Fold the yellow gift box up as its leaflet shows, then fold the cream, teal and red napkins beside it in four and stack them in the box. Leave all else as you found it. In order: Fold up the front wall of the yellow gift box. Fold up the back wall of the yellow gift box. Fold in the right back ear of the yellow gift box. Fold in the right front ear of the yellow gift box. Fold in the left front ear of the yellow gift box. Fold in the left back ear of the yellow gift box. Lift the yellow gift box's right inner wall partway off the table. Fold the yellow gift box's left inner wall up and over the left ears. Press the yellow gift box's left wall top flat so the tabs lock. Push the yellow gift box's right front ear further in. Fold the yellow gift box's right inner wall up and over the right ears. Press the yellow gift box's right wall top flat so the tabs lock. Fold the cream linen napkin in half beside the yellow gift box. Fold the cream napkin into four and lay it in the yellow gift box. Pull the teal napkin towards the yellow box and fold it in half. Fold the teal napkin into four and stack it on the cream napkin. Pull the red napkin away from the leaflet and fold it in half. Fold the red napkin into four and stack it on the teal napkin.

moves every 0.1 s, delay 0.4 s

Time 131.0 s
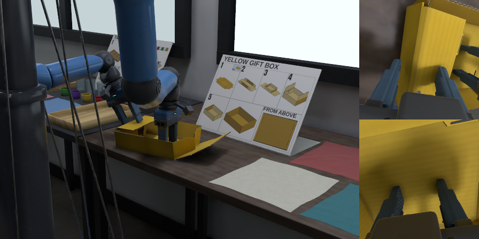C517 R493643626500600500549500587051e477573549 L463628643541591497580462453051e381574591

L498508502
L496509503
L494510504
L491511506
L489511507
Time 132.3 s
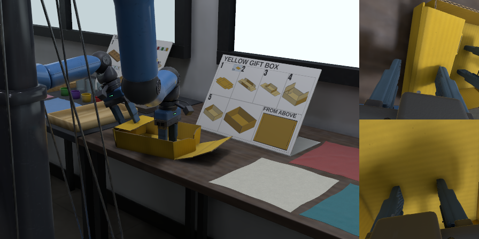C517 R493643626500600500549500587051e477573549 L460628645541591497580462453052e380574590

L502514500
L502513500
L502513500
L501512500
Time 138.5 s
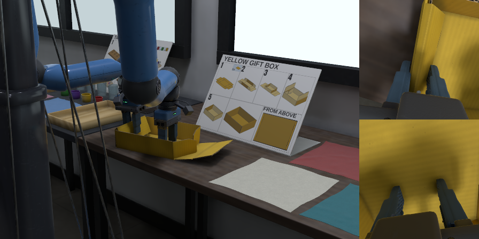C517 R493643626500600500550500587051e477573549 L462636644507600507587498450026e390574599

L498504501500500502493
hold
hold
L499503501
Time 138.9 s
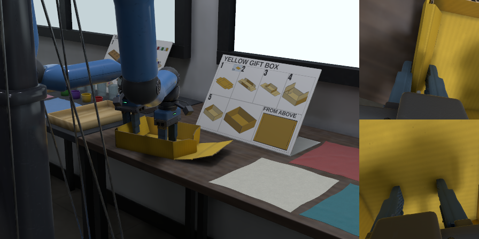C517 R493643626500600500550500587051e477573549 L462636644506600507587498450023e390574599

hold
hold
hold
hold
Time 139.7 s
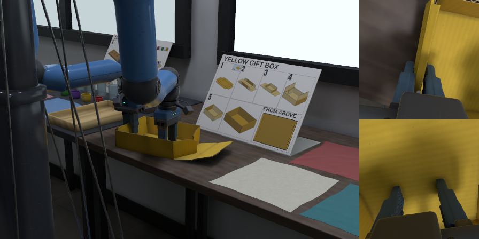C517 R493643626500600500549500587051e477573549 L461637644505600508587499450016e390574599

L500502500500500501495
hold
L500502501499501500494
L499502501
L499502501
L500502501500500501495
hold
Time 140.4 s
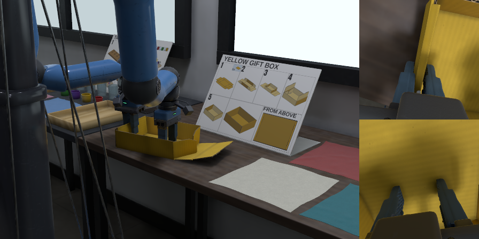C517 R493643626500600500549500587051e477573549 L461637644505600508587500450016e390574599

L500502501500500500495
L500502501500500500504
L500503501
L500504501
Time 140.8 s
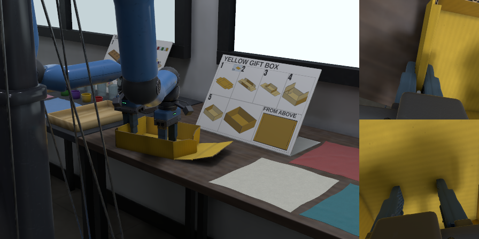C517 R493643626500600500549500587051e477573549 L461637644505600508587499450013e390574599

L500506501
hold
L500507501
hold
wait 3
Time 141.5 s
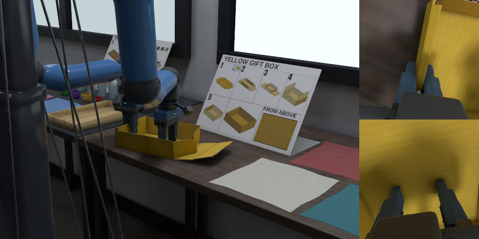C517 R493643626500600500549500587051e477573549 L461637644505600508587499450013e390574599

L500505501
L500503501
L499501501
L499500501
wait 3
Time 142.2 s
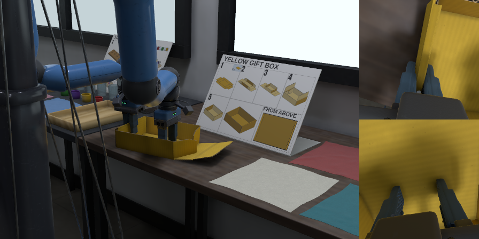C517 R493643626500600500549500587051e477573549 L461637644505600508587499450013e390574599

hold
hold
L500499501500500501490
hold
hold
L499499501
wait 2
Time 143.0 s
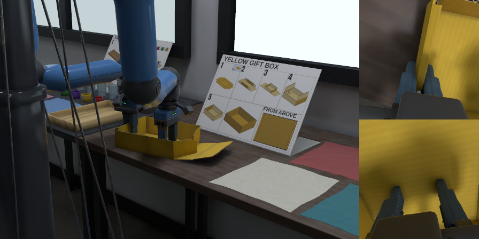C517 R493643626500600500549500587051e477573549 L461637644505600508587500450013e390574599

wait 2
L499499501500501501500
L498499501500501502500
L498499501501500503500
L498499502501500503500
L498501501
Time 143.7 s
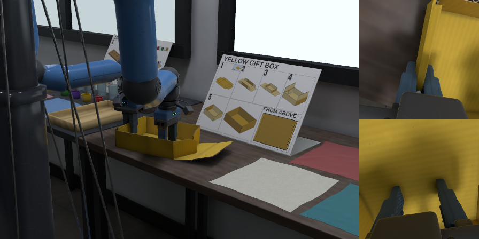C517 R493643626500600500549500587051e477573549 L461637644505600508587500450012e390574599

L499502501
L499503501
L499505501
L499506501
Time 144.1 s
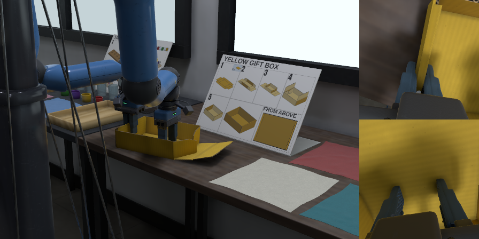C517 R493643626500600500549500587051e477573549 L461637645502600509587503450012e390574599

L498507502
hold
hold
L499507501500501501505
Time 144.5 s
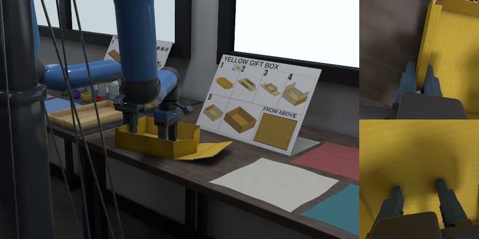C517 R493643626500600500549500587051e477573549 L461637645502600510587503450012e391574599

hold
L499508501
L498509501
L498510501
L498511501
hold
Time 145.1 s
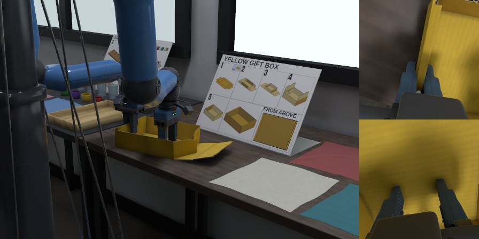C517 R493643626500600500549500587051e477573549 L461637645502600510587503450012e391574599

L498512501
L498513501
L498513501
L498512501499500502505
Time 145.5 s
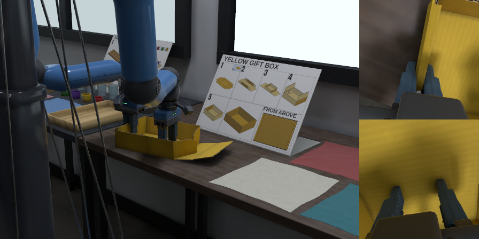C517 R493643626500600500549500587051e477573549 L461637645502599510587503450013e391574599

L498512501
hold
hold
hold
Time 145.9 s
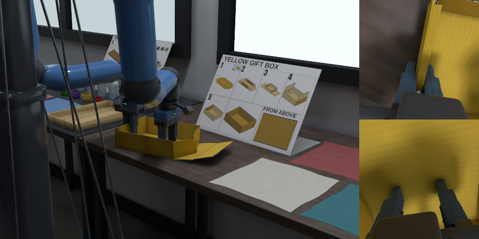C517 R493643626500600500549500587051e477573549 L461637645502599510587503450013e391574599

hold
L498509501500500501490
hold
L498509501
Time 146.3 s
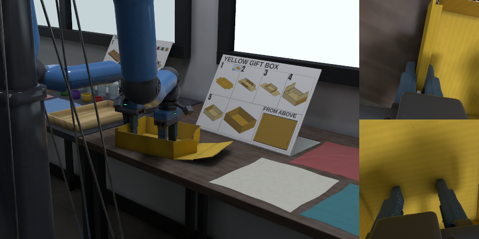C517 R493643626500600500549500587051e477573549 L461638645502600510587503450013e391574600

hold
L498511501
L498512501
L498513501
L498514501
L498516501
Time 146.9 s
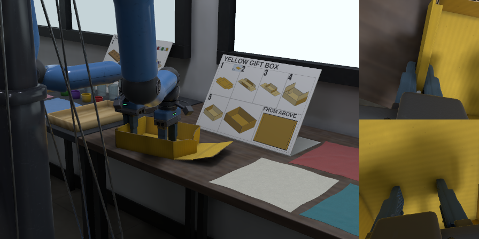C517 R493643626500600500549500587051e477573549 L461638645502600510587503450012e391574599

L498517501
L498518501
L498520501
L498521501
L498521501
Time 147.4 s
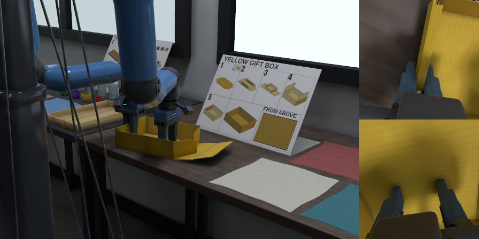C517 R493643626500600500549500587051e477573549 L461638645503600510587503450012e391574600

hold
hold
hold
L498515500499500502500
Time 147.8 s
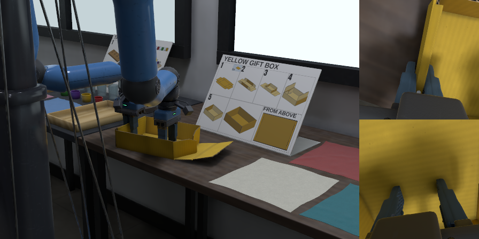C517 R493643626500600500549499587050e477573550 L461638645503599510587503450013e391574599

L498511500498500501500
L499506500498500500500
L499503500498501499500
L500502499
L500501499498500500512
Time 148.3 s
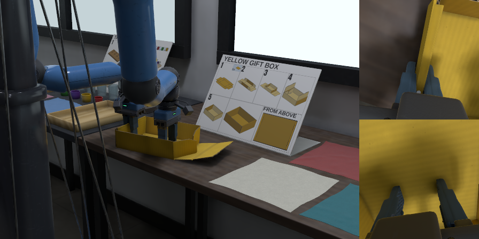C517 R493643626500600500549500587050e477573549 L461639645503599510587502450012e391574599

hold
hold
hold
hold
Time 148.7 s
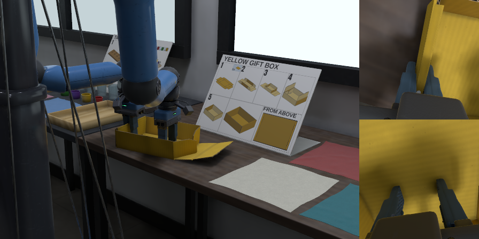C517 R493643626500600500549500587050e477573549 L461639645505599509587500450012e390575599

hold
hold
hold
hold
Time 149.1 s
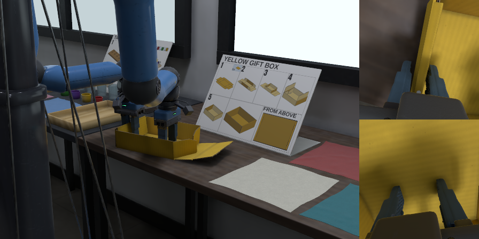C517 R493643626500600500549500587050e477573549 L461639644505600508587499450025e390574599

hold
L497501496504501499500
L495500491509501496500
L493500488510500495500
L493499488510500495500
L493499489510500495500
L494499490510500496496
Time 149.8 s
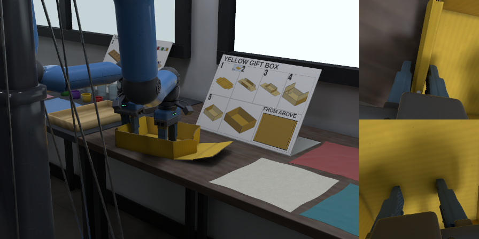C517 R493643626500600500549500587050e477573549 L461639644506599510587500450025e388574598

L496500494506500498500
L498501499502500500500
L499501501501500501500
L499501501501500502500
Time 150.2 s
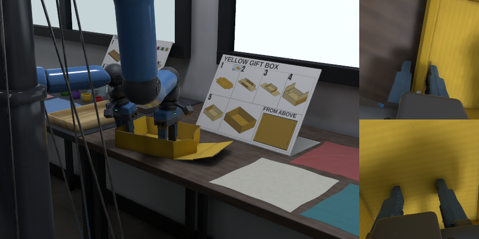C517 R493643626500600500549500587050e477573549 L458638638514596525587500450025e376574593

hold
L500501501500500501496
hold
L499501501500500500496
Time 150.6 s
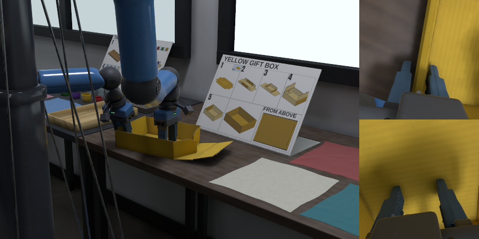C517 R493643626500600500549500587050e477573549 L456638637516594531587502450025e372573592

hold
L499501501500500501496
hold
L499500501500500501496
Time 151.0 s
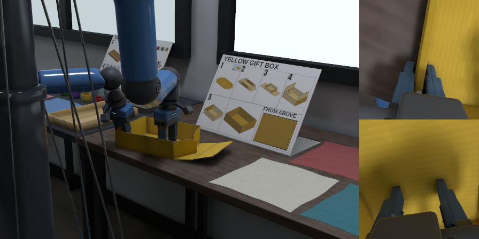C517 R493643626500600500549500587050e477573549 L456638637514594531587503450017e373573593

hold
hold
hold
R501491502500500501500 L499500501500500501506
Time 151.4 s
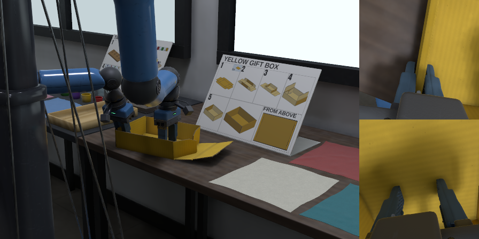C517 R493643626500600500549500587051e477573549 L456638637515594531587503450014e373573592

R501474506501500502496
R499464513 L500500501
R495464516501500501500
R489469521501500502500 L500500500501500501500
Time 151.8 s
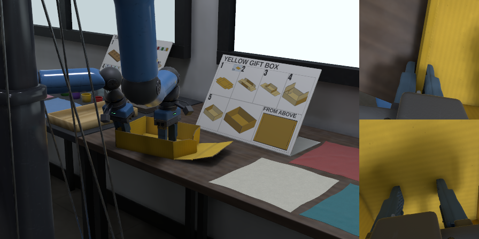C517 R493643626500600500549500587051e477573549 L456638637515594531587503450014e373573593

R483476526501500503496
R477485528 L500501501
R473491528501500502496
R470496526501500502500 L499500501501500501500
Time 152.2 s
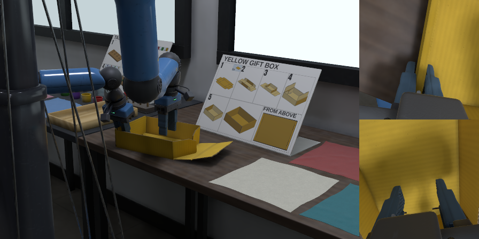C517 R492629631498600502549500587047e478573552 L456638637514594531587503450013e373573592

R468501524501500502496 L499500500501500502500
R468508522502500503500
R471512519502500502496
R483508511501500501500
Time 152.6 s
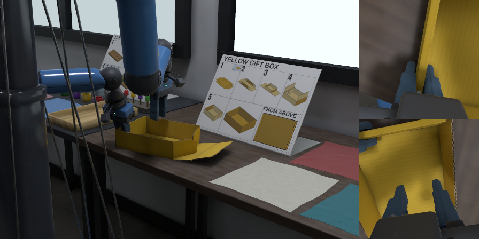C517 R483622643495600503549500587039e477570562 L456638637514594532586504450013e373573593

R495502503500500501496
hold
R501500499501500500496
hold
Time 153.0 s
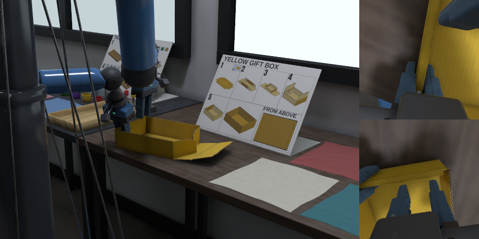C517 R469625653492600505549500587031e474567571 L456638637513594532587505450013e373573593

R500500500500500500496
hold
R500500500500500500496
hold
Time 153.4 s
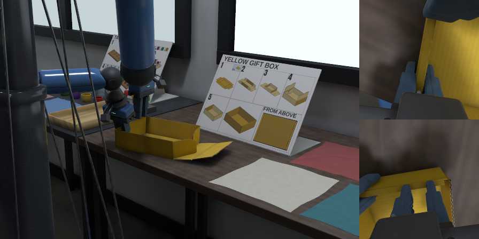C517 R468625654491599505549500587023e474566571 L456638637513594532586505450013e373573593

R499500499500500500496 L499500499
hold
R500500499500500500497
R500500500
